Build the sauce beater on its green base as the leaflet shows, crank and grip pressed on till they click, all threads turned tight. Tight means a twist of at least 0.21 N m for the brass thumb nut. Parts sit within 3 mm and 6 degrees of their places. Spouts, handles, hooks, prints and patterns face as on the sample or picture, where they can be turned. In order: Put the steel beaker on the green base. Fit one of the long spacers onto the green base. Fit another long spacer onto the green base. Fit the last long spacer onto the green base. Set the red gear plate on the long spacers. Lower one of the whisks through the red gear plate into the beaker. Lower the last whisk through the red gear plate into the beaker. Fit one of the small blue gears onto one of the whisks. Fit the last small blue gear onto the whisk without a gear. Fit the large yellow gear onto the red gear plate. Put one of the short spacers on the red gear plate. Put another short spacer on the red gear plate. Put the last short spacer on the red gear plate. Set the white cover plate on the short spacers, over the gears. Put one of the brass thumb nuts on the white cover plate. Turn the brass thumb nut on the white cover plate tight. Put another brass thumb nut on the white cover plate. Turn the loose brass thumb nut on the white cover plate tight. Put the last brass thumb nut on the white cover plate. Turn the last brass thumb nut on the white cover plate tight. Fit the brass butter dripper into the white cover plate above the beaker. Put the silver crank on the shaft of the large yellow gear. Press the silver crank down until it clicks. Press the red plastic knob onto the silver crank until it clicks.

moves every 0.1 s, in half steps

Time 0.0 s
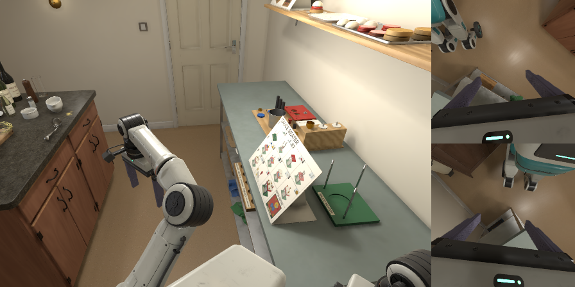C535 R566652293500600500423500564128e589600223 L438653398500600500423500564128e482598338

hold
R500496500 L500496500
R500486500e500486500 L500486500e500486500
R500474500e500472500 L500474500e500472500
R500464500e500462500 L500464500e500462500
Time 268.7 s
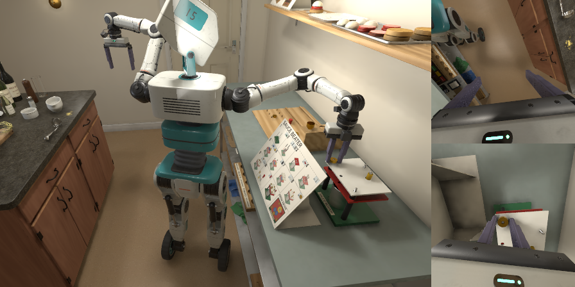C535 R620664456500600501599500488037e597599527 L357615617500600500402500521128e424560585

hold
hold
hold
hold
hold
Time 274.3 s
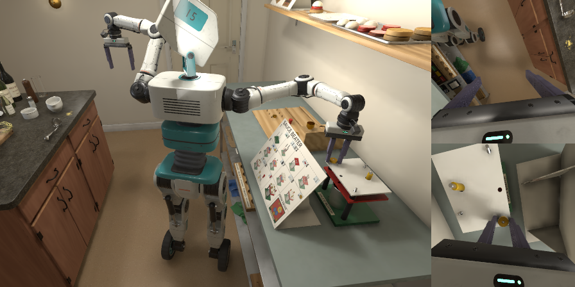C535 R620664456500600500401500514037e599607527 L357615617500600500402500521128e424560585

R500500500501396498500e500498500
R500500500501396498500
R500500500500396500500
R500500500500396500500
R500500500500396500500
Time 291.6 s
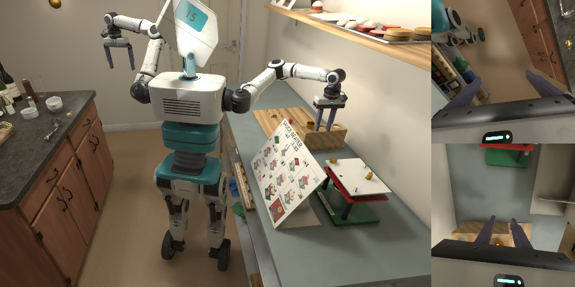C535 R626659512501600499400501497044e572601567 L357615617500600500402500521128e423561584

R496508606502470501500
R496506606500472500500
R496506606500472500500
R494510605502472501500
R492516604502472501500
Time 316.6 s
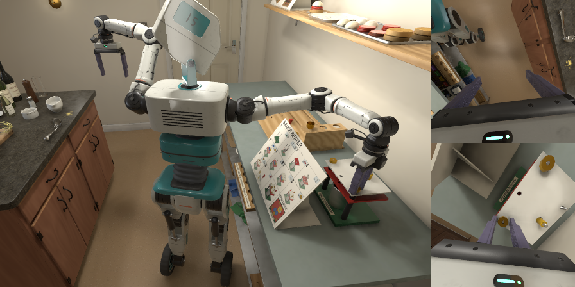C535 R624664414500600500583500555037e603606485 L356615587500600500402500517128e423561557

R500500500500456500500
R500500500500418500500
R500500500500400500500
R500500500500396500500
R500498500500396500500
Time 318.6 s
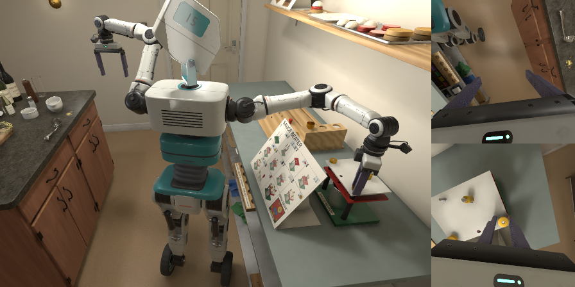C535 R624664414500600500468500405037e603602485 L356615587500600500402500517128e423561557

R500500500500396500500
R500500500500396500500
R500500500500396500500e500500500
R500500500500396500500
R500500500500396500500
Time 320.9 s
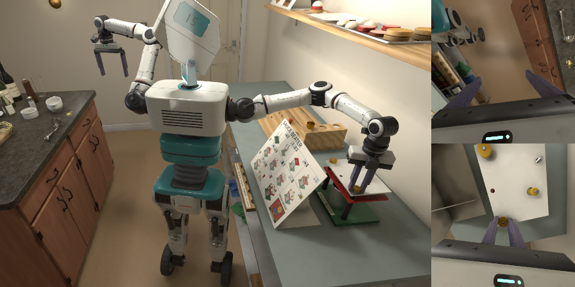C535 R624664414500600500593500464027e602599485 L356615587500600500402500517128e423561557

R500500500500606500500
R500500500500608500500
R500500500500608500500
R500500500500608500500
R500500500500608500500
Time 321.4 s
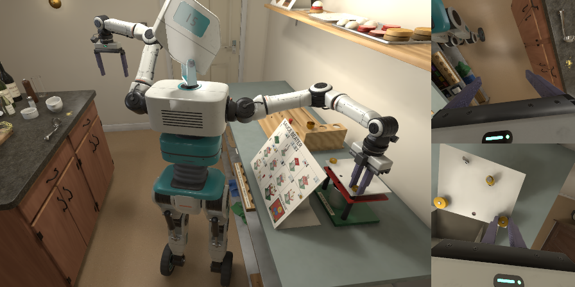C535 R624664414500600500516500401027e602601486 L356615587500600500402500517128e423561557

R500500500500608500500
R500500500500608500500
R500500500502608501500
R500500500502608501500
R500500500500608500500
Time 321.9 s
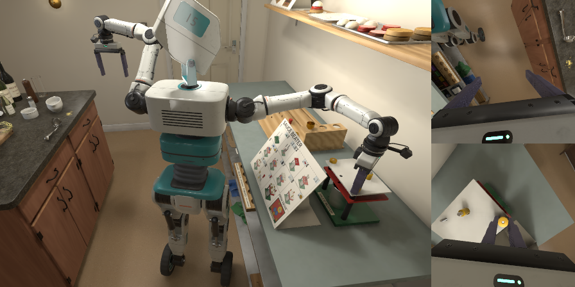C535 R624664414500600500424500436027e603603485 L356615587500600500402500517128e423561557

R500500500500608500500
R500500500500608500500
R500500500500608500500
R500500500500610500500
R500500500500610500500
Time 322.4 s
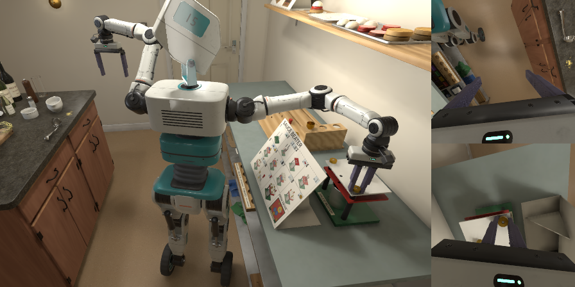C535 R624664414500600500406500534027e603604486 L356615587500600500402500517128e423561557

R500500500500608500500
R500500500500608500500
R500500500500608500500
R500500500500608500500
R500500500500608500500
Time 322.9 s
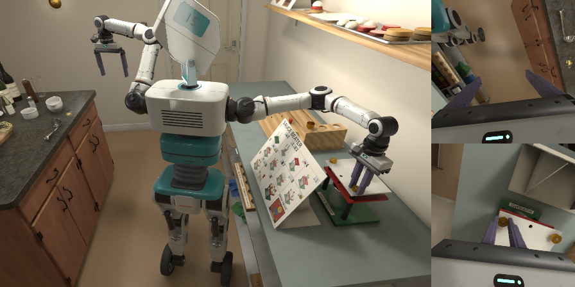C535 R624664414500600499481501598027e603605486 L356615587500600500402500517128e423561557

R500500500500608500500
R500500500500608500500
R500500500500608500500
R500500500500604500500
R500500500500584500500
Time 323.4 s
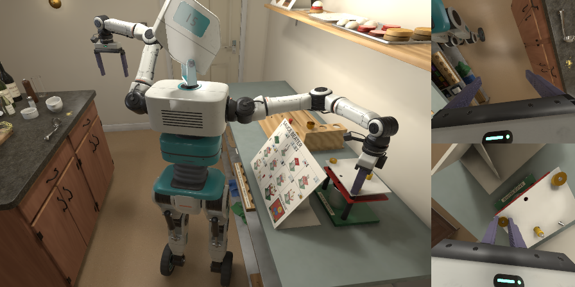C535 R624664414500600500572500570027e603606486 L356615587500600500402500517128e423561557

R500500500500558500500
R500500500500530500500
hold
hold
R500500500500500500510
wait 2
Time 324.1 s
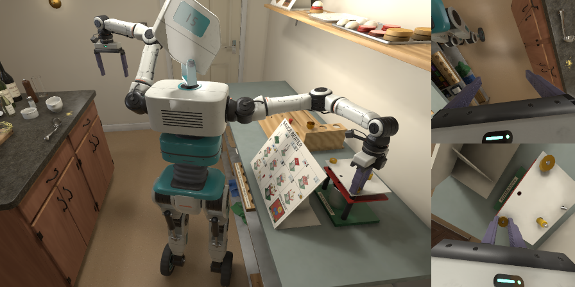C535 R624664414500600500584500554027e603606485 L356615587500600500402500517128e423561557

hold
hold
hold
R500500500500492500500
R500500500500456500500
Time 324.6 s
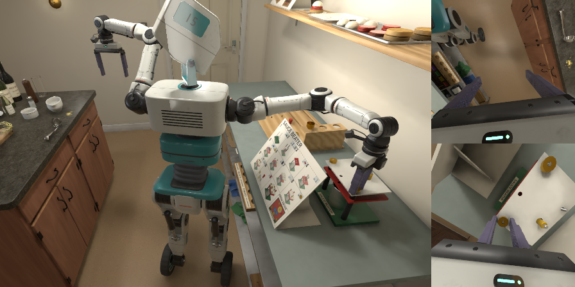C535 R624664414500600500580500560037e603606485 L356615587500600500402500517128e423561557

R500500500500416500500
R500500500500400500500
R500500500500396500500
R500500500500396500500
R500500500500396500500
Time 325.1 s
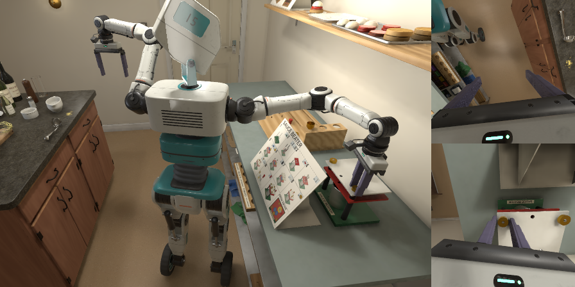C535 R624664414500600500497500600037e603605486 L356615587500600500402500517128e423561557

R500500500500396500500
R500498500500396500500
R500498500500396500500
R500500500500396500500
R500502500500396500500
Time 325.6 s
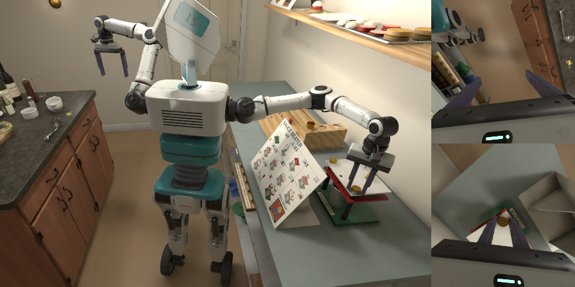C535 R624664414500600500414500551037e603604485 L356615587500600500402500517128e423561557

R500500500500396500500
R500500500500396500500
R500500500500396500500
R500500500501396498500
R500500500501396498500e501502498
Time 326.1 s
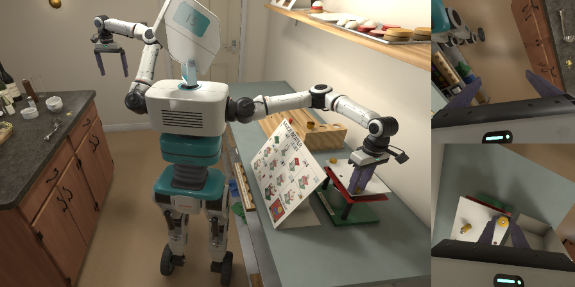C535 R624664414500600500410500456037e603603485 L356615587500600500402500517128e423561557

R500500500500396500500
R500500500500396500500
R500500500500396500500
R500500500500398500500
R500500500500398500500
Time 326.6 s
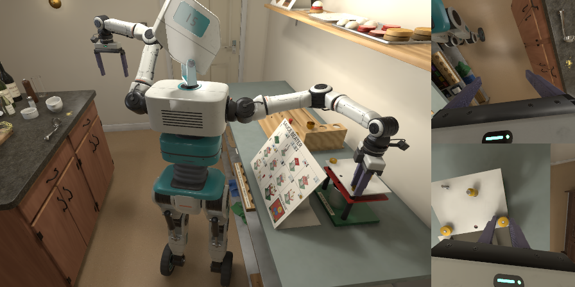C535 R624664414500600500488500401037e603602485 L356615587500600500402500517128e423561557

R500500500501396498500
R500500500501396498500
R500500500500396500500
R500500500500396500500
R500500500500396500500
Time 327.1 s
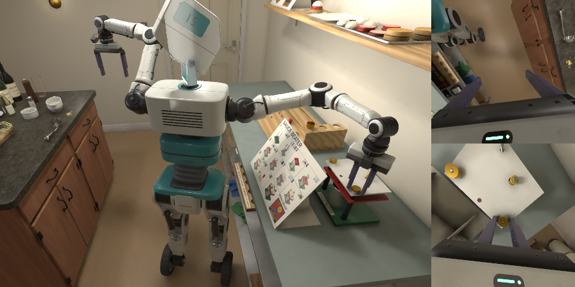C535 R624664414500600500577500436037e602600485 L356615587500600500402500517128e423561557

R500500500500396500500
R500500500500404500500
R500500500500440500500
hold
hold
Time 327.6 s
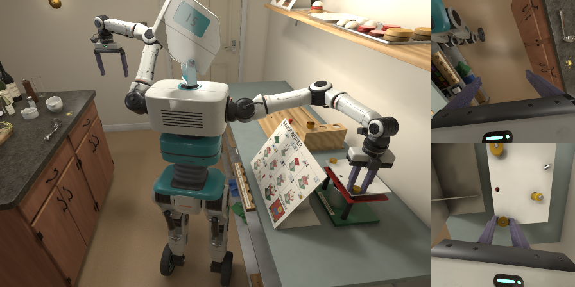C535 R624664414500600500599500488037e602599485 L356615587500600500402500517128e423561557

R500500500500500500500
hold
hold
R500500500500500500463
hold
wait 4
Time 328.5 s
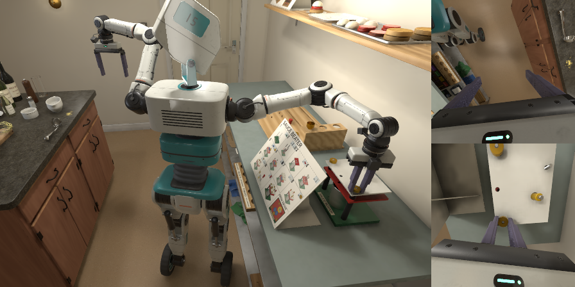C535 R624664414500600500599500488027e602599485 L356615587500600500402500517128e423561557

R500500500500508500500
R500500500500546500500
R500500500500588500500
R500500500500604500500
R500500500500608500500
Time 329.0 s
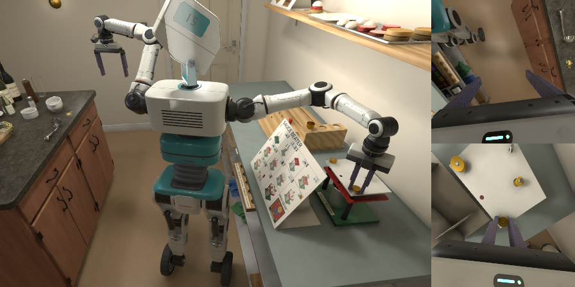C535 R624664414500600500571500430027e602600485 L356615587500600500402500517128e423561557

R500500500500608500500
R500500500500608500500
R500500500500608500500
R500500500500608500500
R500500500500608500500
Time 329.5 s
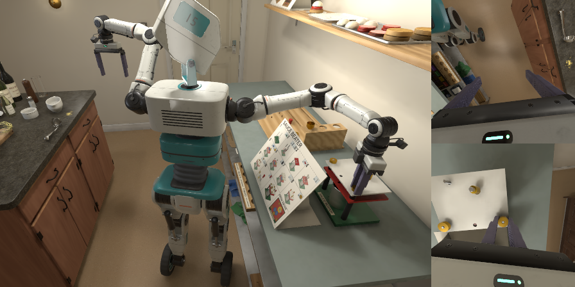C535 R624664414501600500476500403027e602601486 L356615587500600500402500517128e423561557

R500500500500608500500
R500500500502610501500
R500500500502610501500
R500500500500608500500
R500500500500608500500
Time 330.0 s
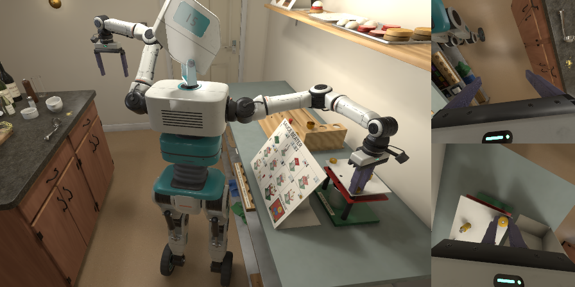C535 R624664414500600500404500472027e603603486 L356615587500600500402500517128e423561557

R500500500500608500500
R500500500500608500500
R500500500500608500500
R500500500500608500500
R500500500502608501500
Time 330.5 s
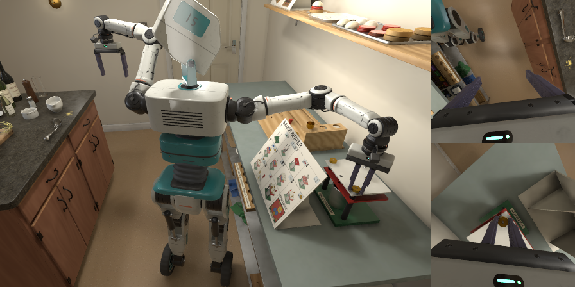C535 R624664414500600499427501568027e603604486 L356615587500600500402500517128e423561557

R500500500502608501500
R500500500502608501500
R500500500502608501500
R500500500502610501500
R500500500502610501500
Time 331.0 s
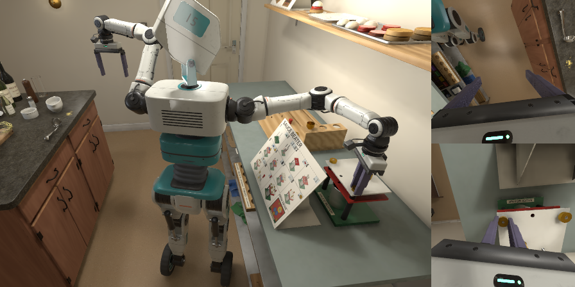C535 R624664414500600499522500598027e603605486 L356615587500600500402500517128e423561557

R500500500502608501500
R500500500500604500500
R500500500500582500500
R500500500500556500500
R500500500500530500500
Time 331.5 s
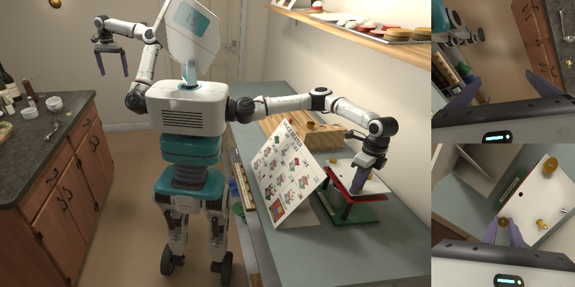C535 R624664414500600500581500558027e603606485 L356615587500600500402500517128e423561557

hold
hold
R500500500500500500510
hold
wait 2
R500500500500492500500
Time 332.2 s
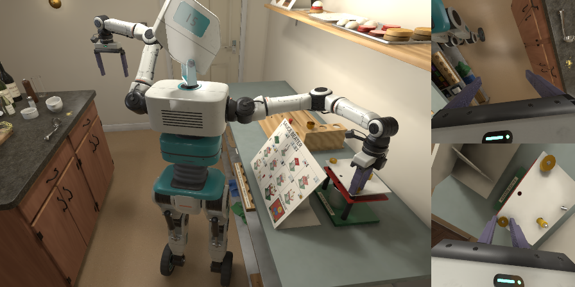C535 R624664414500600500584500555037e603606485 L356615587500600500402500517128e423561557

R500500500500456500500
R500500500500418500500
R500500500500400500500
R500500500500396500500
R500500500500396500500
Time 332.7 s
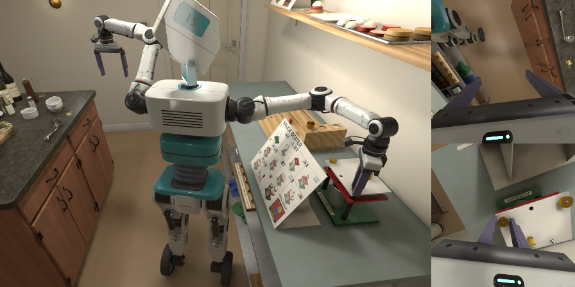C535 R624664414500600500526500596037e603605485 L356615587500600500402500517128e423561557

R500500500500396500500
R500500500500396500500
R500500500500396500500
R500498500500396500500
R500498500500396500500
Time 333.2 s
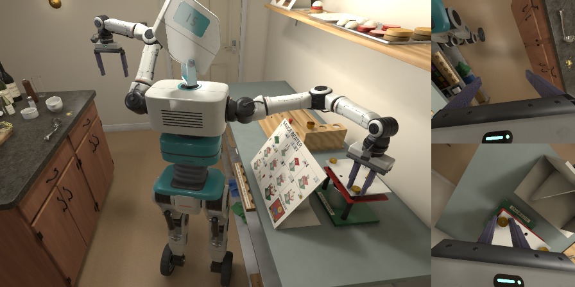C535 R624664414500600500433500574037e603604485 L356615587500600500402500517128e423561557

R500500500500396500500e501502498
R500502500500396500500
R500502500500396500500
R500500500500396500500
R500500500500396500500
